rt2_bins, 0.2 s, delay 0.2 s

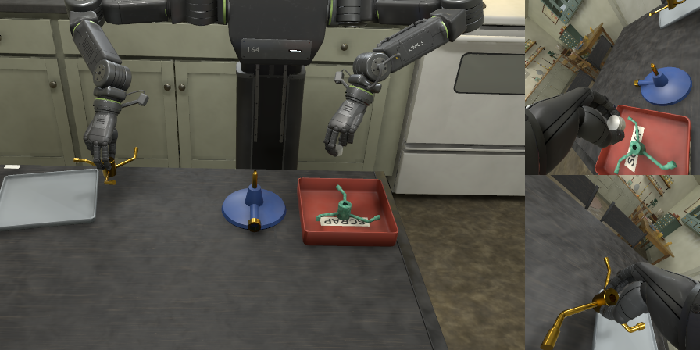R 468 -411 878, 0 0 -100, 98 -22 0, 23, tips 12 22 104, 21 57 105, 5 59 105, -8 36 47, -19 35 43. L 485 131 937, 0 0 -100, -78 63 0, 20, tips 12 -23 104, 20 -56 105, 5 -57 106, -9 -36 47, -18 -35 43. Base. Camera 1593 -93 1608, -83 4 -56, 2 100 4

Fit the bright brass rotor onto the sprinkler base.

0 130 164 136 129 128 148 229 128 128 128 128 128 128 128 128 128 128 128 128 128 128 128 128 128 128 128 128 128 239 128 128 128 128 128 128 128 128 128 128 128 128 128 128 128 128 128 128
